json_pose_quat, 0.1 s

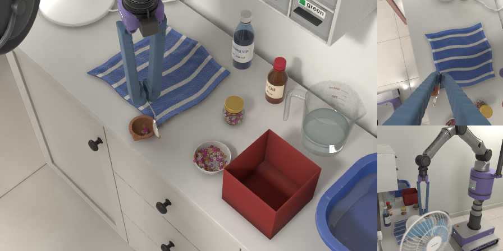R 873 310 86, 4 11 -99, 92 -39 -1, 0. Camera 293 -381 1191, 42 40 -81, 68 -74 -1
{"arm": {"position": [0.873, 0.310, 0.086], "rotation": [0.033, -0.834, -0.549, -0.045], "gripper": 0.000}}

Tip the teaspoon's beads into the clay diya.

{"arm": {"position": [0.876, 0.291, 0.088], "rotation": [0.031, -0.836, -0.546, -0.048]}}
